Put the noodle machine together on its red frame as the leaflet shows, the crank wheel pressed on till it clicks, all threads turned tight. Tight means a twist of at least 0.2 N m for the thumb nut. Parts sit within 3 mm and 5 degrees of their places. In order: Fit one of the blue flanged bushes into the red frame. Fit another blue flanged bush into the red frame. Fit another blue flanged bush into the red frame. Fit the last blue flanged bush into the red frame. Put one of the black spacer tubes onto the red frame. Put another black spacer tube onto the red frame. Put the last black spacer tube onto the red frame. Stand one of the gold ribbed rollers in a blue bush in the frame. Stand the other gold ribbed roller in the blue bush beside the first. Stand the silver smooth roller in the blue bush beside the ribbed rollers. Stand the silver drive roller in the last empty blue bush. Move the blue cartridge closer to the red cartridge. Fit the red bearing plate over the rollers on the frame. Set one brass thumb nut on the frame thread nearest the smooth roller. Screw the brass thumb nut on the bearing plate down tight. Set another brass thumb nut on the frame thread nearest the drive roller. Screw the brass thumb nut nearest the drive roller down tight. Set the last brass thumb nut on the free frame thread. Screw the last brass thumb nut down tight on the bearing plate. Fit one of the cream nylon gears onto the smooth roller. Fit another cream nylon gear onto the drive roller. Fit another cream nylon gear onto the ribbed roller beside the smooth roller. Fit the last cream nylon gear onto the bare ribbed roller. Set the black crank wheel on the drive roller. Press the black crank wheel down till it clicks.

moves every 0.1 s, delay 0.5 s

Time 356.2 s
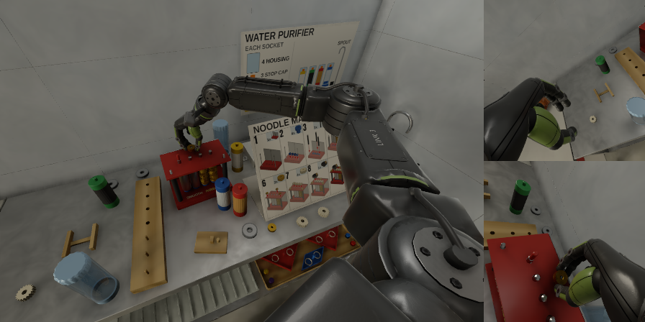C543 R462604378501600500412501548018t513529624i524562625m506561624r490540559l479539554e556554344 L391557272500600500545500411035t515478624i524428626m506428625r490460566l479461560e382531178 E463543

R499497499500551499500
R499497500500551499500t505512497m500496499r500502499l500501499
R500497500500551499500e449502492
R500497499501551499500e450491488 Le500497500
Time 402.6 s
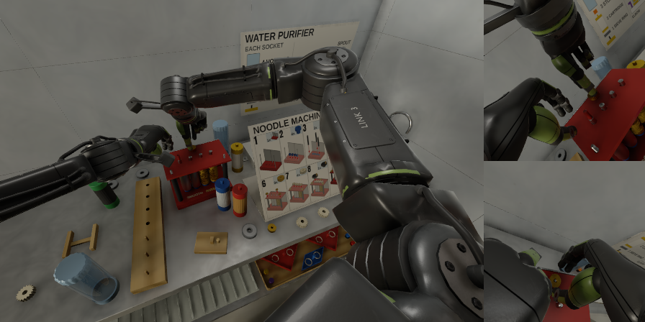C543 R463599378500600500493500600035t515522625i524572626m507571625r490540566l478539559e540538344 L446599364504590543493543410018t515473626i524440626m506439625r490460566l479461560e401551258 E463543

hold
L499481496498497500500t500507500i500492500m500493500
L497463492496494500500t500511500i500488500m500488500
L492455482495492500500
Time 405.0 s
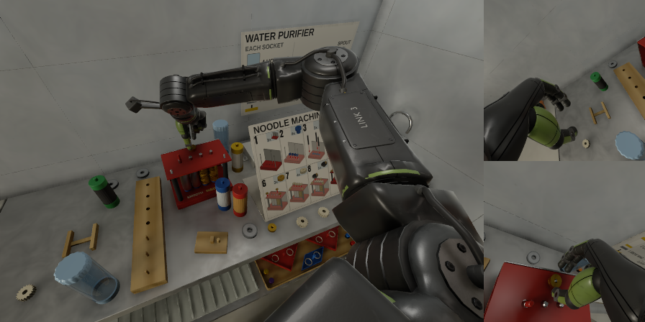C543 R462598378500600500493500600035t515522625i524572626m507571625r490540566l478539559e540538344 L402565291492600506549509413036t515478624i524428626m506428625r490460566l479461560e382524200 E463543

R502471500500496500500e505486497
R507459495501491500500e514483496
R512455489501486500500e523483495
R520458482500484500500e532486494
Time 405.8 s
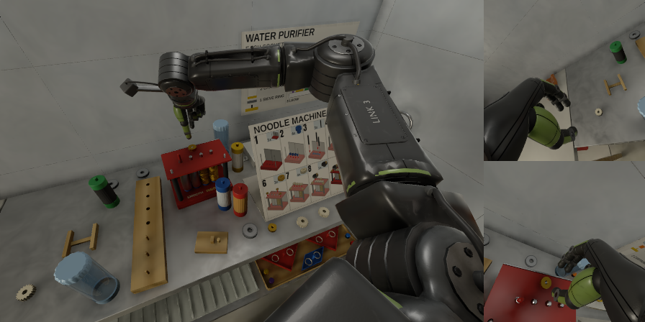C543 R464585377500600500483500599035t515522625i524572626m507571625r490540566l478539559e544533343 L390566272493600495561500421036t515478624i524428626m506428625r490460566l479461560e382530183 E463543

R531471472499483499500
R531471472500483499500e534501486
R530473472500484500500
R525484476499486500500
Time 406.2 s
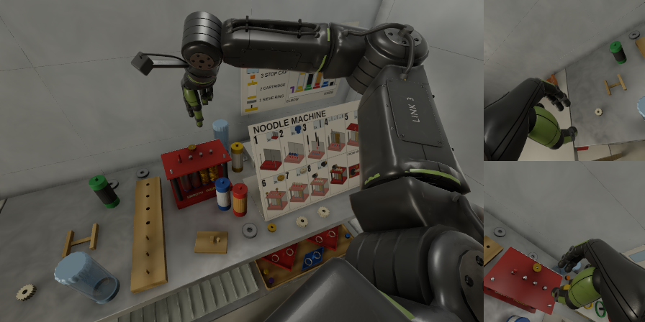C543 R474570367500600501459499591035t515522625i524572626m507571625r490540566l478539559e559529340 L390566272493600495561500421036t515478624i524428626m506428625r490460566l479461560e381530183 E463543

R519497483499488500500
R510502491
R503501497500498500500
hold
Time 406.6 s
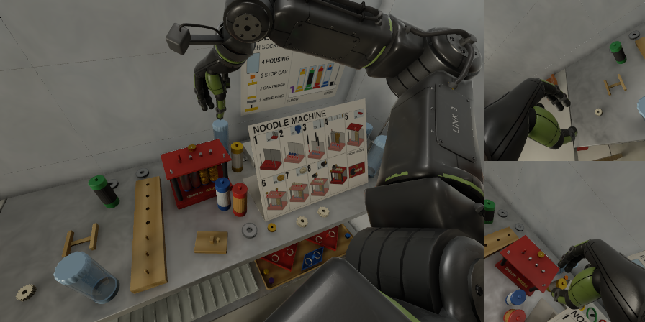C543 R487558355500600501438499578035t515522625i524572626m507571625r490540566l478539559e575529335 L390566272493600495561500421036t515478624i524428626m506428625r490460566l479461560e381530183 E463543

R500499499
hold
L501499498
R502499499 L501499498
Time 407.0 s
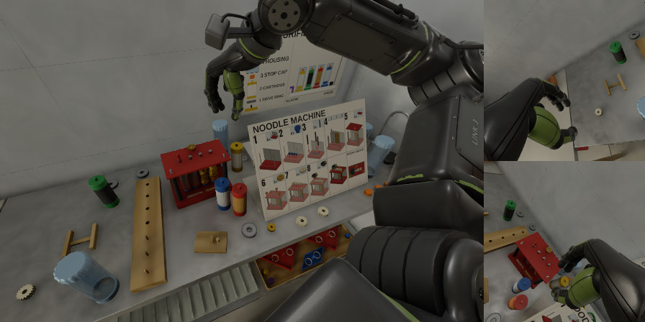C543 R494556350500600501427499569035t515522625i524572626m507571625r490540566l478539559e584533331 L390566272493600495561500421036t515478624i524428626m506428625r490460566l479461560e381530184 E463543

L501499498
hold
L501499499
hold
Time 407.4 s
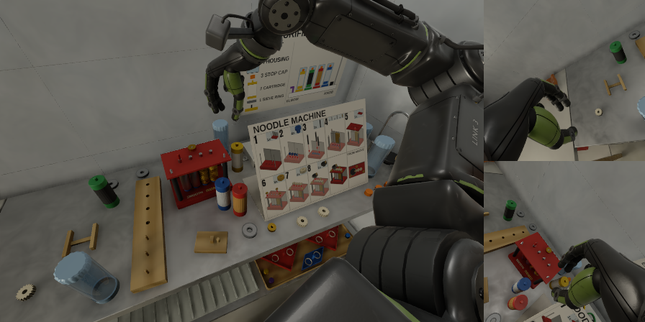C543 R494556350500600501427499569035t515522625i524572626m507571625r490540566l478539559e584533331 L390566272493600495561500421036t515478624i524428626m506428625r490460566l479461560e381530184 E463543

R501499499
B500499497
B500495486
B499489469
B498483454
R505500502499500500500 B498479442
L505498501 B498477435
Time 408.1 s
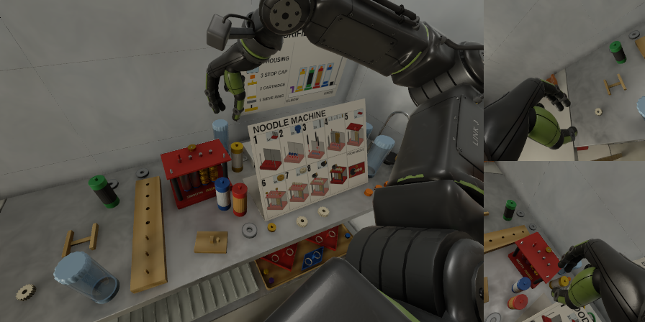C543 R494556350500600501427499569035t515522625i524572626m507571625r490540566l478539559e584533331 L390566272493600495561500421036t515478624i524428626m506428625r490460566l479461560e381530183 E463543

B498475430
B498475430
B498477434
R500498498 B498480442
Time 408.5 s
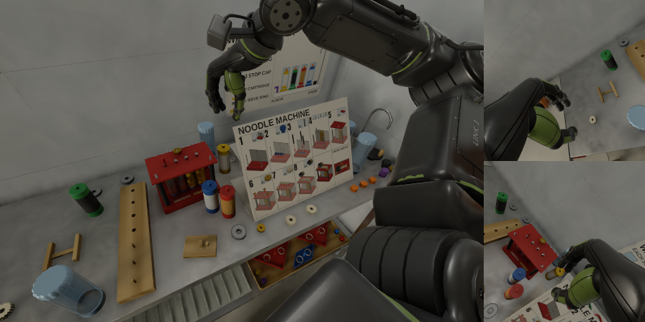C543 R494556350500600501427500569035t515522625i524572626m507571625r490540566l478539559e586534332 L390567272493600495561500421036t515478624i524428626m506428625r490460566l479461560e383530184 E463543

B498484453
B499488466
B499494483
B501497491
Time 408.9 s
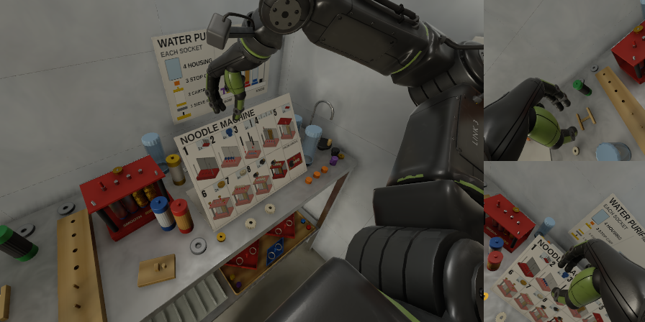C543 R494556349500600500427500569035t515522625i524572626m507571625r490540566l478539559e584533331 L390566271493600495561500421036t515478624i524428626m506428625r490460566l479461560e381530183 E463543

B502495485
B504489469
L503499502499500500500 B506484453
B508480441
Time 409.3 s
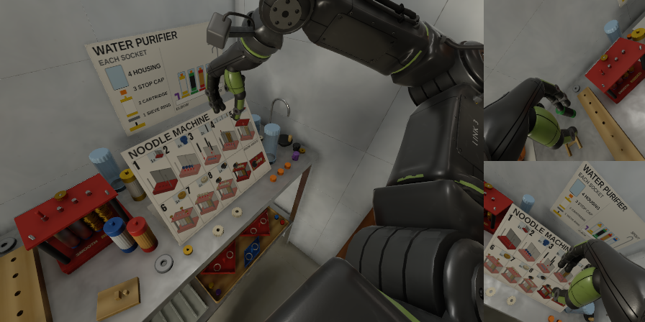C543 R494556349500600500427500569035t515522625i524572626m507571625r490540566l478539559e583533331 L390566271493600495561500421036t515478624i524428626m506428625r490460566l479461560e380530183 E463543

B508477433
B508475430
B508476430
B508478435
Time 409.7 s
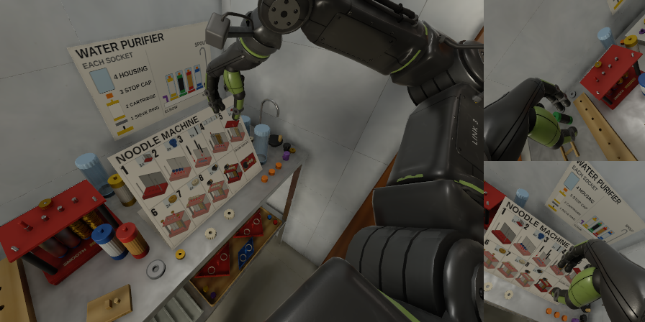C543 R494556350501600500427500569035t515522625i524572626m507571625r490540566l478539559e585533333 L390567272493600495561500421036t515478624i524428626m506428625r490460566l479461560e383530185 E463543

B507481443
B505485454
L499499498 B504489468
B502495484
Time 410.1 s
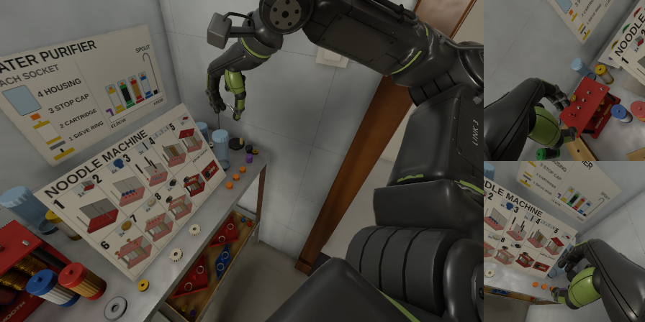C543 R494556350500600500427500569035t515522625i524572626m507571625r490540566l478539559e584533331 L390566272493600494561499421036t515478624i524428626m506428625r490460566l479461560e381530183 E463543

B502498491
B504496483
B509491467
B513487451
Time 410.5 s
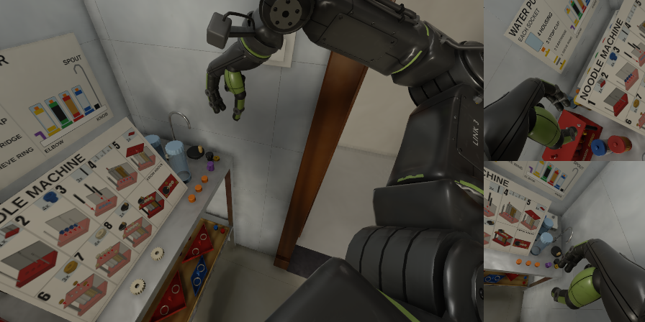C544 R494556349500600500427500569035t515522625i524572626m507571625r490540566l478539559e584533330 L390566271493600494561500421036t515478624i524428626m506428625r490460566l479461560e381530183 E463543

B516484440
B517482433
B518481430
B517481431
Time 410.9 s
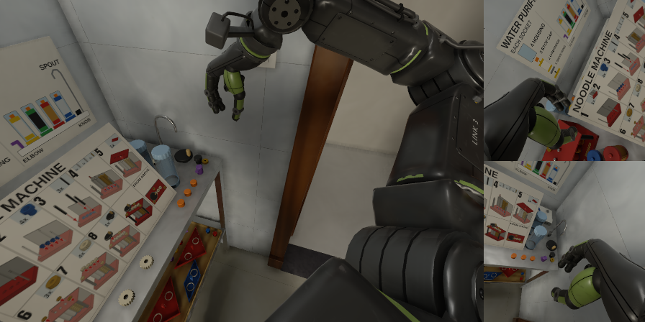C543 R494556349500600500427500569035t515522625i524572626m507571625r490540566l478539559e584533332 L390566272493600495562500421036t515478624i524428626m506428625r490460566l479461560e381530184 E463543

B516483436
B513486445
B510489458
B507493472
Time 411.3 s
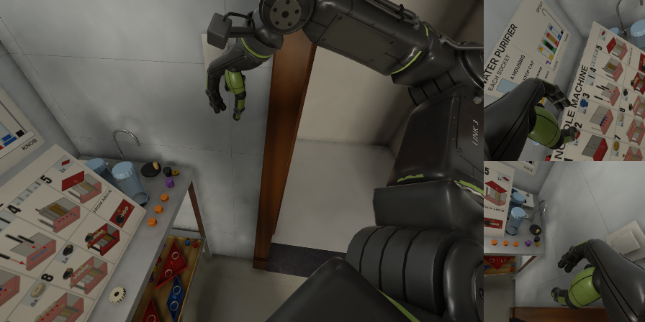C543 R494556350500600500427500569035t515522625i524572626m507571625r490540566l478539559e584533331 L390566272493600494561500421036t515478624i524428626m506428625r490460566l479461560e382530184 E463543

hold
hold
hold
hold
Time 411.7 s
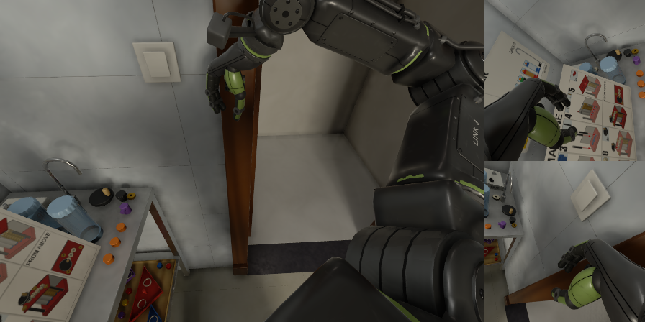C544 R494556349500600500427500569035t515522625i524572626m507571625r490540566l478539559e584533330 L390566271493600494561500421036t515478624i524428626m506428625r490460566l479461560e381530183 E463543

hold
hold
E507500
E527499
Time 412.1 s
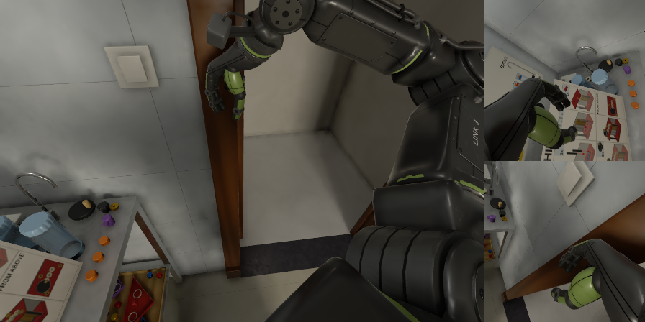C544 R494556349500600500427500569035t515522625i524572626m507571625r490540566l478539559e584533330 L390566271493600494561500421036t515478624i524428626m506428625r490460566l479461560e381530183 E463543

E557498
E590497
E619497
E640496
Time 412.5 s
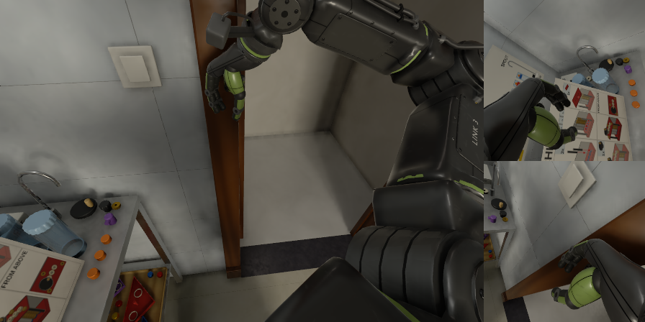C543 R494556350500600500427500569035t515522625i524572626m507571625r490540566l478539559e584533331 L390566272493600494561500421036t515478624i524428626m506428625r490460566l479461560e381530184 E463543

R500499499 E650496
E648495
E634496
E610497
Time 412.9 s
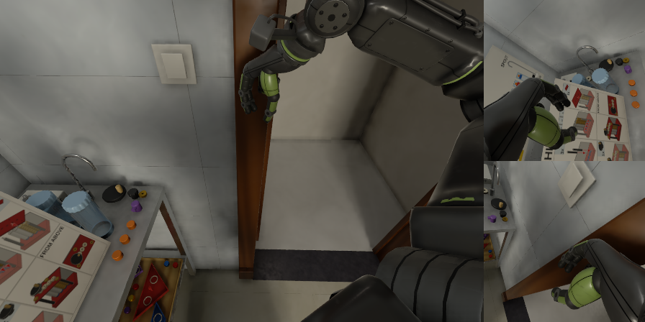C543 R517556349500600500442500581035t515522625i524572626m507571625r490540566l478539559e602533313 L400566292492600496545500411036t515478624i524428626m506428625r490460566l479461560e375530208 E475543

E577498
hold
hold
hold
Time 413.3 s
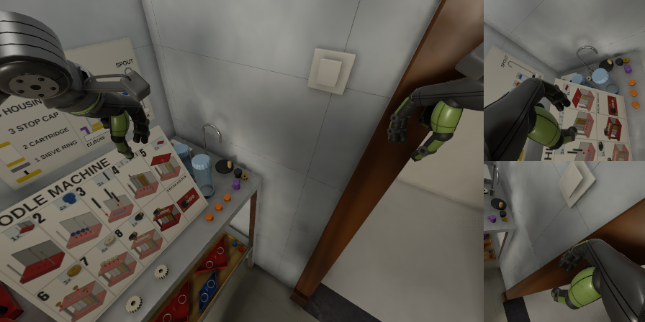C542 R583556318500600500499500600035t515522625i524572626m507571625r490540566l478539559e631534240 L454567339491600501485500401036t515478624i524428626m506428625r490460566l479461560e385530285 E510542

hold
hold
hold
hold
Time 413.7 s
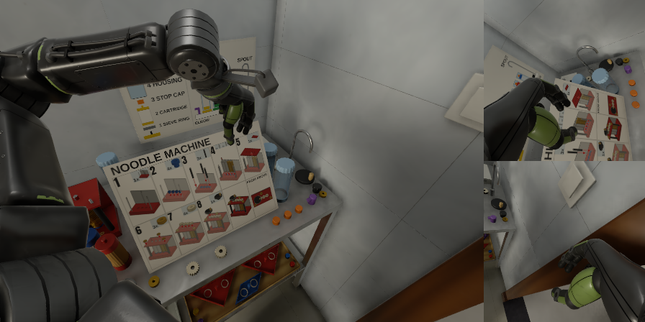C541 R610557280500600500538500593035t515522625i524572626m507571625r490540566l478539559e626534189 L500567349492600504449500414036t515478624i524428626m506428625r490460566l479461560e415531325 E532541

Lt500501500i500499500
Lt500506501i499492501m499507497
Lt499518502i496481502m499521482
Lt500527500i495473499m499525466
Lt500526497i494476496m500519459
Li495486497m501508473
Lt500508498m501502485
Lm501500493
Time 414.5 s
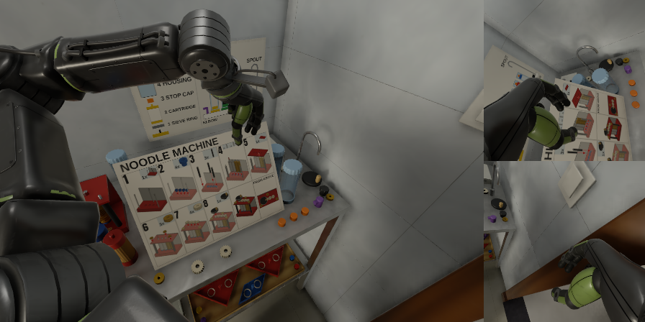C541 R611557277500600500540500592035t515522625i524572626m507571625r490540566l478539559e625534187 L503567349492600504447500415038t515480625i523425626m506429624r490460566l479461560e417531327 E534541

hold
hold
hold
L503481499t500491501i499509501
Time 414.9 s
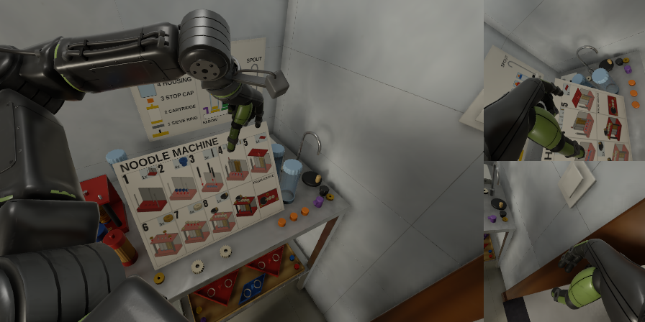C541 R611557277500600500540500592035t515522625i524572626m507571625r490540566l478539559e625534187 L503567349492600504447500415068t515509624i517395624m505456581r490460566l479461560e417531327 E534541

L509467500t500488501i499512501
L525476501t500485501i500511500
L541498503t500487500
L548517505499500499500t500487500i500508499e541488513
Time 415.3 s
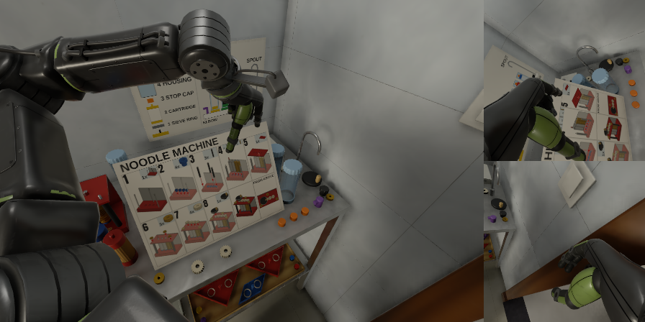C541 R611557277500600500540500592035t515522625i524572626m507571625r490540566l478539559e625534187 L503567349492600504447500415071t515512623i515396624m506456574r490460566l479461560e417531327 E534541

L546529505t500487500i500512500
L543534504t500488500i500512500
L542535504t500490500i500512500
L542534504t500499500i500504500
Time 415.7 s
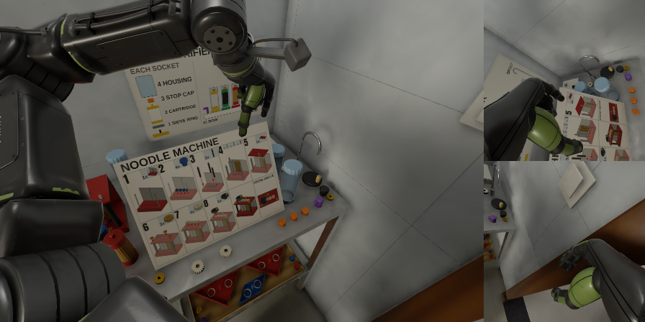C541 R611557278500600500540500592035t515522625i524572626m507571625r490540566l478539559e625534187 L510559350492600505447500415050t515498624i515410626m506456574r490460566l479461560e423525329 E534541

L543534504500501498500t501491498i501511498m500500498r500500498l500500498
L544534505t500498500i500503500m499500500r499500500l501500500e544512506
L544535505t501493499i501508499m500500499r500500499l500500499
L543534505t500503501i500498501m500500501r500500501l500500501
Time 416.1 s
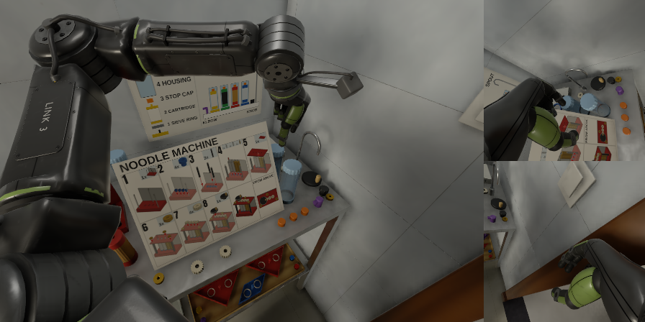C541 R611557277500600500540500592035t515522625i524572626m507571625r490540566l478539559e624534187 L530571352493600503447499415028t515482624i515422625m506456574r490460566l479461560e441523334 E534541

L542535504t500502501
L540537505500500499500
L537540505e539526495
L529545504500500498500e535526494
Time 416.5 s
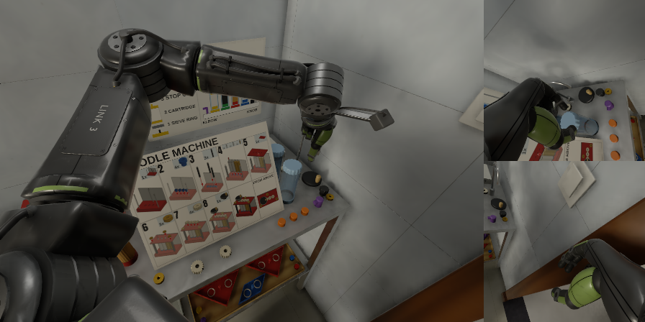C541 R611557277500600500540500592035t515522625i524572626m507571625r490540566l478539559e624534187 L549586354494600503446499416018t515476624i515430625m506456573r490460565l479461559e459527338 E534541

L522548503
L512545502
L505539501
L500523501
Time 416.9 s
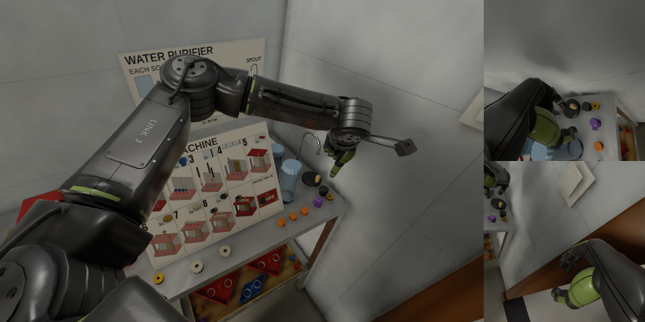C541 R611557277500600500540500592035t515522625i524572626m507571625r490540566l478539559e624534187 L567602356494600503446499416020t515478625i516429625m506456574r490460566l478461559e479536338 E534541

hold
L499499500
hold
L499501501
